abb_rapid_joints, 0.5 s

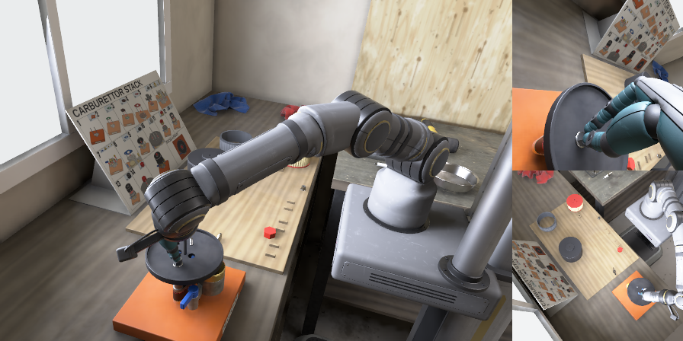R joints -56 58 -7 48 -29 90 101, 447 347 976, -12 -11 -99, 66 -75 0, 0, tips 10 33 104, 14 44 106, 6 37 59. Torso joints 586. Base. Camera 209 779 1430, 21 -84 -49, -95 -29 9
MoveAbsJ [-55.9,58.1,-6.7,48.1,-29.2,89.8,101.2], vmax, fine, tool0;
g_MoveTo 0.0;
Set_thumb [9.5,33.2,103.9];
Set_index [13.8,44.2,105.6];
Set_middle [5.6,36.6,59.0];
Set_torso [585.7];
Set_base [0.0,0.0,0.0];

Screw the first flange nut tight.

MoveAbsJ [-55.9,58.1,-6.7,48.1,-29.2,89.7,101.2], vmax, fine, tool0;
g_MoveTo 10.0;
Set_thumb [12.8,23.2,104.8];
Set_index [13.1,55.3,105.4];
Set_middle [5.6,36.7,62.3];
Set_base [0.1,0.1,0.0];
